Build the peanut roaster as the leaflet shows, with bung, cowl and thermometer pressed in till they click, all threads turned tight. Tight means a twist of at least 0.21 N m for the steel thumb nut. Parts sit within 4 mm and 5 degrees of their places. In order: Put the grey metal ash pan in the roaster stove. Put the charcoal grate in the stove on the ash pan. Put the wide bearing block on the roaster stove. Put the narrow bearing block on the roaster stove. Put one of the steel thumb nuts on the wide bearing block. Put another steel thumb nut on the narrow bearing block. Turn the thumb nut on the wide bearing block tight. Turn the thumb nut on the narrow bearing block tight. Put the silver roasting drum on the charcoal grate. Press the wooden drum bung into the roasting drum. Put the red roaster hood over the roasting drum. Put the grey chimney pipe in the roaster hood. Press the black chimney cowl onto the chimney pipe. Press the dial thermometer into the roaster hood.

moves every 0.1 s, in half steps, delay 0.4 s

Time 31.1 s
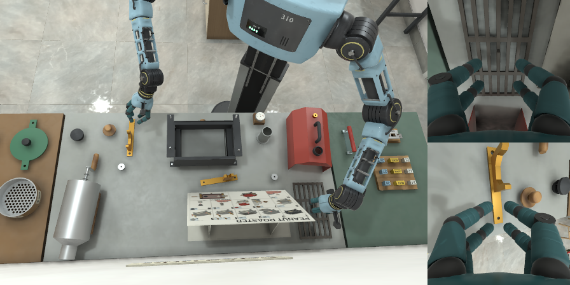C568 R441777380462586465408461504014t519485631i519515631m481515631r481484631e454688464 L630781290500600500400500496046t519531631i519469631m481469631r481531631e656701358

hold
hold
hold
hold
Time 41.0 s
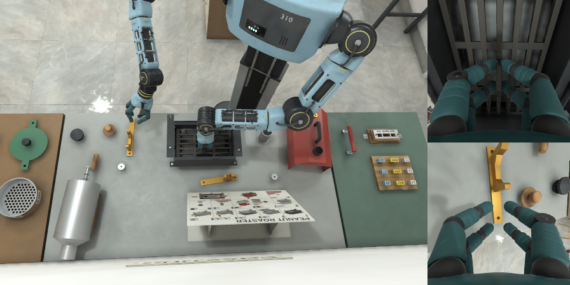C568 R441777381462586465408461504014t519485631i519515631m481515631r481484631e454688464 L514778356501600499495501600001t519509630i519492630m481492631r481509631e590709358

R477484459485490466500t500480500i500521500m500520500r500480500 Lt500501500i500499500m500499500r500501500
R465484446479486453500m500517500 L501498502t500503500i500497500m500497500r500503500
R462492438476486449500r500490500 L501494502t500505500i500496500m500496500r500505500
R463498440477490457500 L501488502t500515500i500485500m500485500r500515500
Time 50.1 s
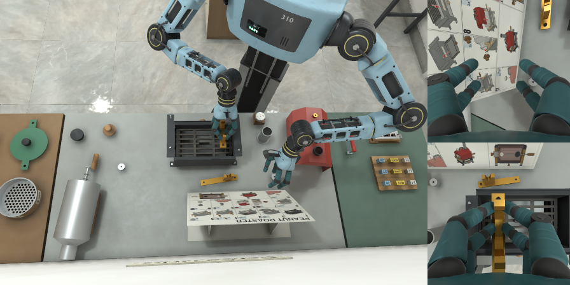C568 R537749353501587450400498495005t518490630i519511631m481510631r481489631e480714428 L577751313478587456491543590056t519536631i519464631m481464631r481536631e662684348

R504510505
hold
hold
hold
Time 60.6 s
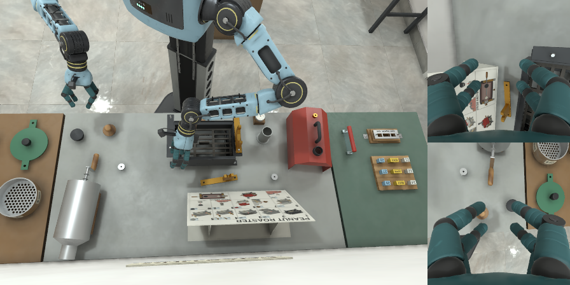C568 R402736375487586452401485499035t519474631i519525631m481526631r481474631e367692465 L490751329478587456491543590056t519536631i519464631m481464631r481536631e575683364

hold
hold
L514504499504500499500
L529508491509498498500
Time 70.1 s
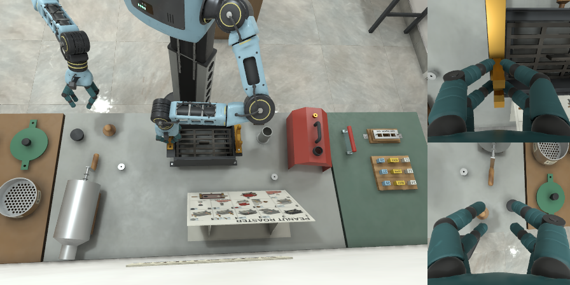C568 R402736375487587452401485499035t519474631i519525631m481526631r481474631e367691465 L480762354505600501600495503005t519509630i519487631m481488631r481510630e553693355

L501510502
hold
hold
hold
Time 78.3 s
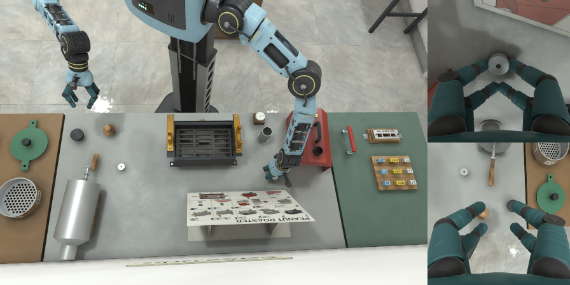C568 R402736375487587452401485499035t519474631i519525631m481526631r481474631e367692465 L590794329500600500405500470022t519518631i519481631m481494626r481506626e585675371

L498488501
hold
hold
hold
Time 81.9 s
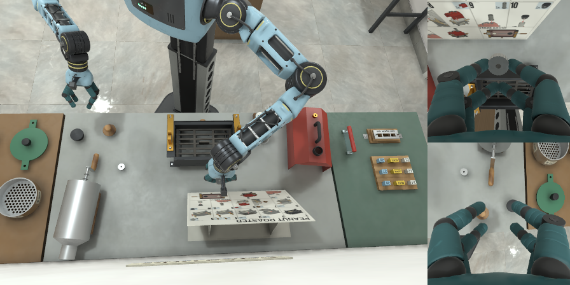C568 R402736375487587452401485499035t519474631i519525631m481526631r481474631e367691465 L526735310501600500400501496021t519518631i519481631m481494627r481506626e580667362

B500492523
B500489531
B501486540
B501484549
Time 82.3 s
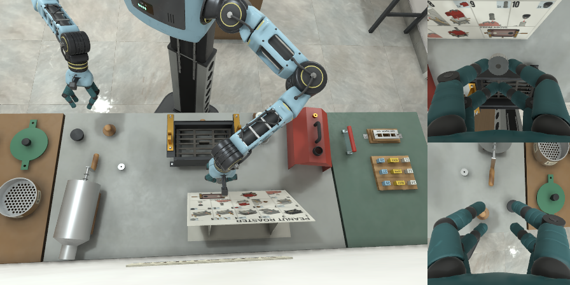C568 R402736374488587451401485498035t519474631i519525631m481526631r481474631e366691464 L527735311501600500400501494021t519518631i519481631m481494627r481506626e581667364

B501481556
B501478563
B501476569
B502475574
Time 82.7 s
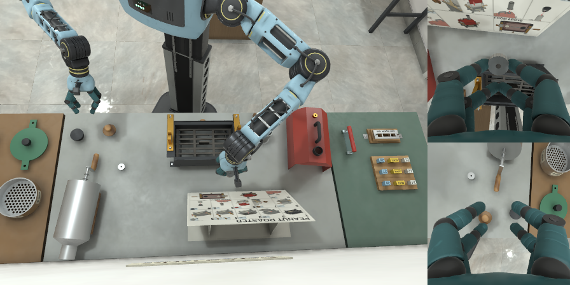C568 R407736367493587450402485486035t519474631i519525631m481526631r481474631e360691452 L538735319501600500401501483021t519518631i519481631m481494627r481506626e585667378

B502474577
B502472580
B502472582
B502472583
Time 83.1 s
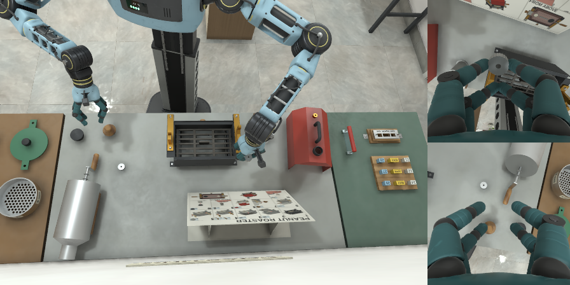C568 R416736357503587450407485467035t519474631i519525631m481526631r481474631e353691431 L554735336501600500407500464021t519518631i519481631m481494627r481506626e588667403

B502472582
B502472580
B502473578
B502475574
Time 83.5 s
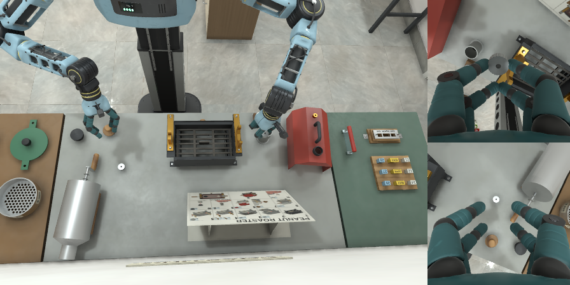C568 R429736347515587452418485446035t519474631i519525631m481526631r481474631e350692403 L568735360501600500418501442021t519518631i519481631m481494627r481506626e585667434

B502476569
B501478564
B501481558
B501483550
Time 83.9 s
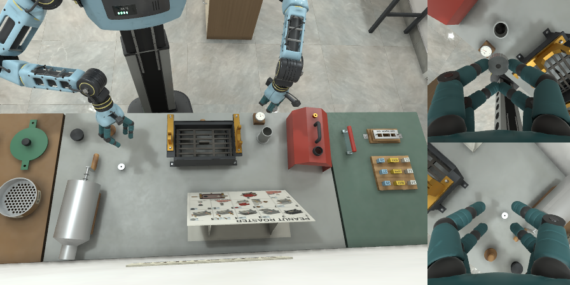C568 R444736340526587457432485428035t519474631i519525631m481526631r481474631e354692377 L576735386501600500434501425021t519518631i519481631m481494627r481506626e576667461

B501486541
B500489533
B500492524
B500495515
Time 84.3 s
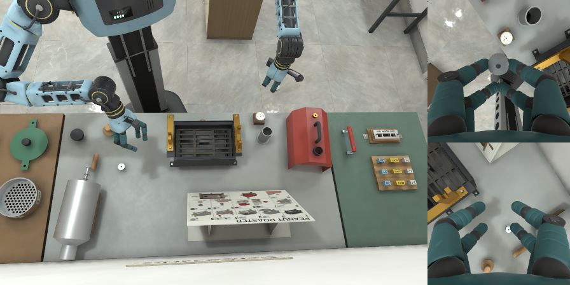C568 R455736338533587462446485417035t519474631i519525631m481526631r481474631e361692359 L577735406501600500448501414021t519518631i519481631m481494627r481506626e564667480

hold
hold
R498500501 Lt500485495i500525489 B500500500
R493506501498494504500
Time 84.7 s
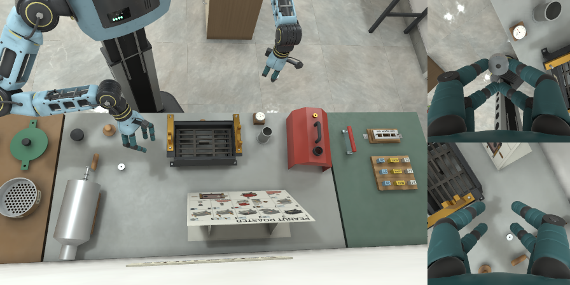C568 R461736338536587465453485413035t519474631i519525631m481526631r481474631e365692351 L577735415501600500455501411021t519518631i519481631m481494627r481506626e558667488

R485514497496484508500
R474530493493468516500
R463546489488452526500
R453562487484436534500
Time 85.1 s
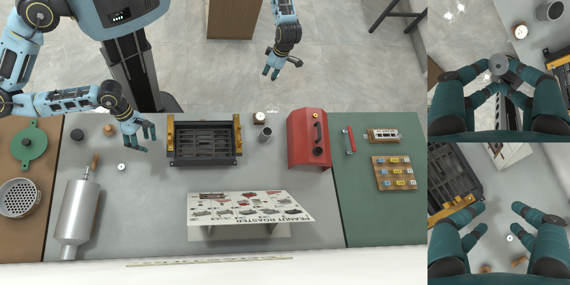C568 R461736338536587465454484413035t519474631i519525631m481526631r481474631e365691351 L578735415500600500455501411021t519518631i519481631m481494627r481506626e558667488

R445572483483426540500
R439578483483418542500
R436580483485416541500
R436580483486414540500
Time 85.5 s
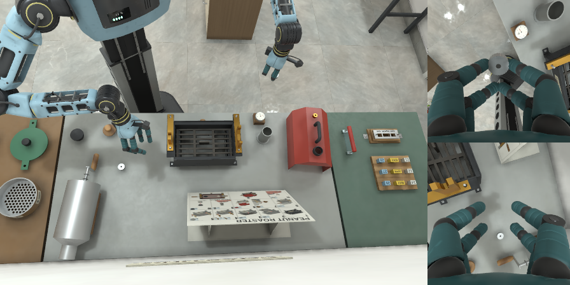C568 R456744336532589468481473406035t519474631i519525631m481526631r481474631e361688351 L577735415501600500455501411021t519518631i519481631m481494627r481506626e558667488

R438580481489412540500
R438578481496412539500
R441576482503414539500
R443574482514416535500
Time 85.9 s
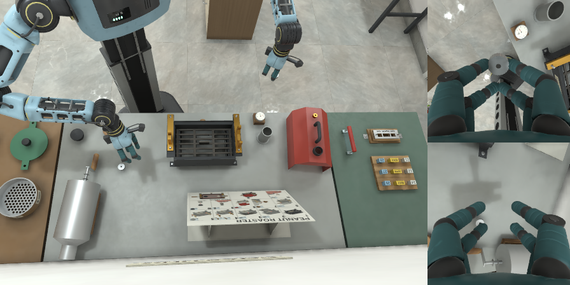C568 R445758333524593473536466413035t519474631i519525631m481526631r481474631e358685351 L577735415501600500455501411021t519518631i519481631m481494627r481506626e558667488

R449570482520420533500
R456562484523432528500e534510482
R468552490521448522500
R479538494514468514500
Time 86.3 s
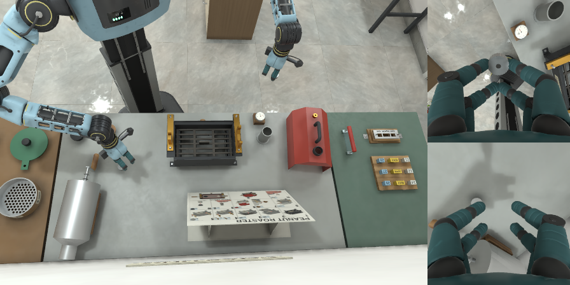C568 R434772329513598484581480445035t519474631i519525631m481526631r481474631e359684350 L577735415501600500455501411021t519518631i519481631m481494627r481506626e558667488

R487524497508482506500
R493512501
hold
hold
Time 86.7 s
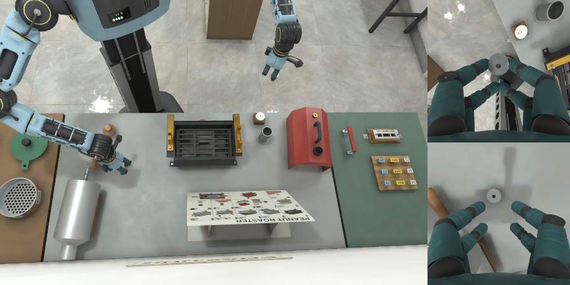C568 R428782327501600499597498475035t519474631i519525631m481526631r481474631e365687347 L577735415501600500455501411021t519518631i519481631m481494627r481506626e558667488

hold
R499514498
R499528498498500501500
R497544500
R497550500
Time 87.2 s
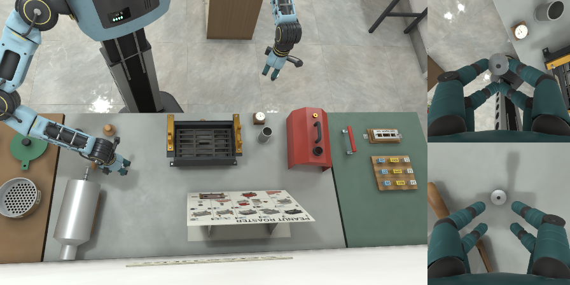C568 R427784327500600500598500479035t519474631i519525631m481526631r481474631e366687347 L577735415501600500455501411021t519518631i519481631m481494627r481506626e558667488

R497544500
R498532501
R498518501
hold
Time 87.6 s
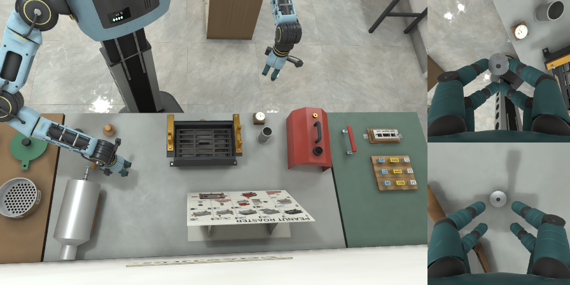C568 R427790327500600500598500479035t519474631i519525631m481526631r481474631e369691348 L577735415501600500455501411021t519518631i519481631m481494627r481506626e558667488

hold
hold
Rt500505500i500495500m500494500r500506500
Rt500511500i500489500m500488500r500512500
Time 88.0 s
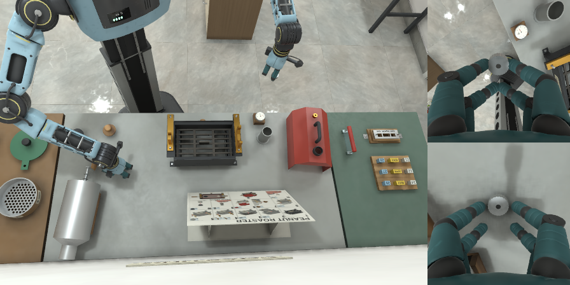C568 R427795327500600500598500479035t519474631i519525631m481526631r481474631e371693349 L577735415501600500455501411021t519518631i519481631m481494627r481506626e558667488

Rt500511500i500489500m500488500r500512500
Rt500504500i500497500m500497500r500503500
Rt500504498i500491497m500494497r500506497
Rt500510495i500482492m500487493r500512493
R498498501t500513494i500477490m500482491r500518491
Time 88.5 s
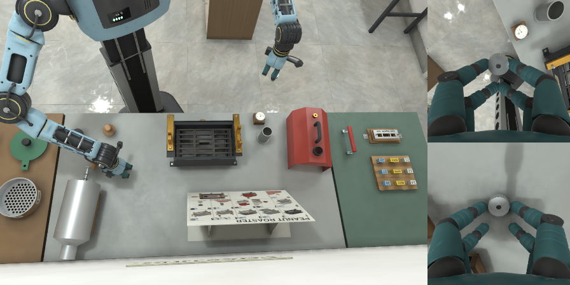C568 R427795327500600500598500479024t519480631i519520631m481519631r481481631e371693349 L577735415501600500455501411021t519518631i519481631m481494627r481506626e558667488

R500490503m500486493r500514493
R498482504t500515495i500477490m500490496r500510496
R497474503
R497470503
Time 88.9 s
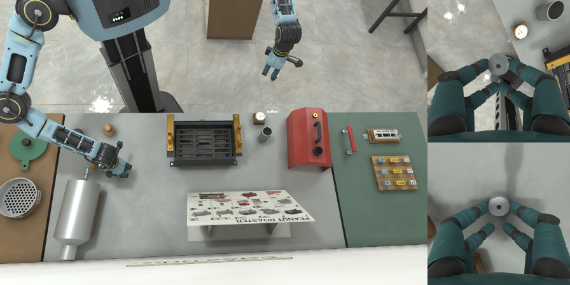C568 R427795327500600500598500479022t519481631i519519631m481509628r481491627e371693349 L577735415501600500455501411021t519518631i519481631m481494627r481506626e558667488

R498474501
R500480500
hold
R498494501
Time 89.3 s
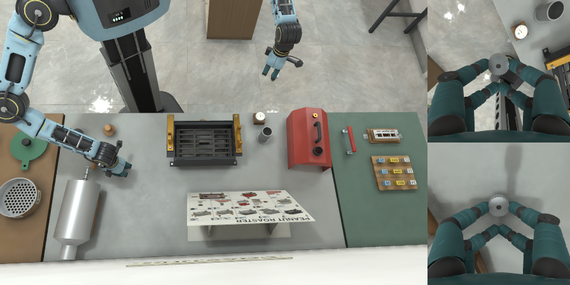C568 R427792327500600499598500479021t519481630i519519631m481506627r481494627e369691348 L577735415501600500455501411021t519518631i519481631m481494627r481506626e558667488

R498498501
hold
hold
R504494507501490502500 L489502493
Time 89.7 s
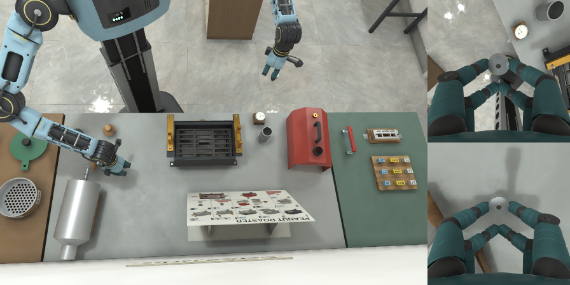C568 R427789327500600500598500479021t519481630i519519631m481505627r481494627e368690348 L577735415501600500455501411021t519518631i519481631m481494627r481506626e558667488

R513486515501478502500 L480506482
R527474530502454499500 L462518464
R540464545502430499500 L444528448
R552454560502404499500 L423540429
R561446571501388502500e527490480 L408546417
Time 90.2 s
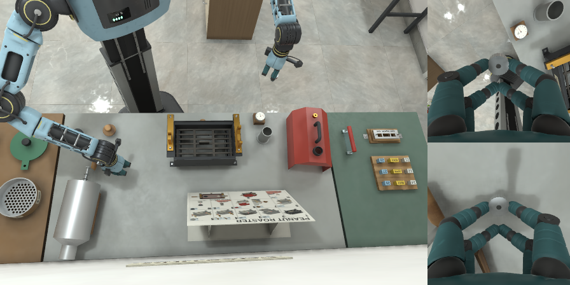C568 R428788328499600500599501484021t519481630i519519631m481505627r481494627e368690348 L576736414501600500455501411021t519518631i519481631m481494627r481506626e558668487

R568440576501380502500e538490477 L402552412500502500500
R569440578501378502500e546494477 L400556417
R569438580501376502500e552496478 L407558429
R569438580501376502500e560496479 L419560443
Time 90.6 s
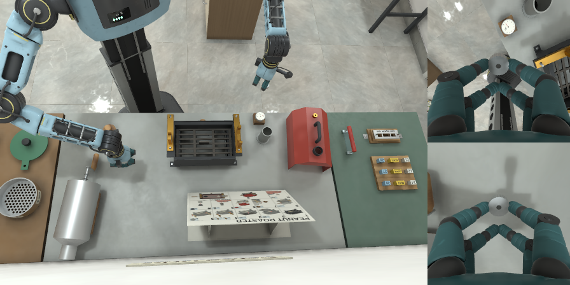C568 R436781337500600500594500535021t519482630i519519631m481505627r481494627e370688346 L564742402500600501455501411021t519518631i519481631m481494627r481506626e559677478

R569438580501376502500e567494478 L438556460
R569438580501376502500e576492479 L458548475
R569440580501376502500e586490481 L478536489
R570444582501376502500 L490524498
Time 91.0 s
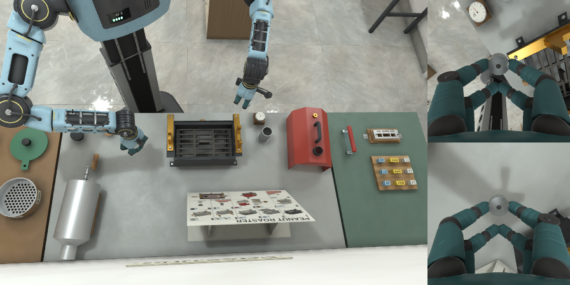C568 R449770351499600500543501590021t519482630i519519631m481505627r481494627e379687342 L548753388500600502454501411021t519518631i519481631m481494627r481506626e555688464

R573454582501376502500 L496512501
R573466582500378500500
R571484579500384500500
R564502571500394500500
